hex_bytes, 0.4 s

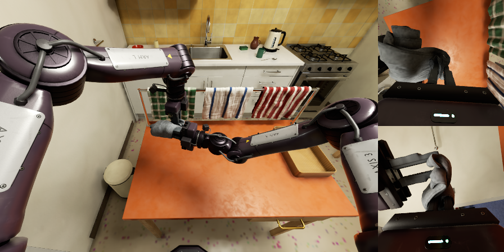R -91 440 396, -95 0 31, -4 99 -13, 12. L -49 444 458, 0 100 -1, 32 1 95, 14. Base. Head 0 46. Camera 1605, 0 72 69, 100 0 0

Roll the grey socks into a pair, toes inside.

7FF800800800800800E0E80F8127217FA8077FD756800800800800800
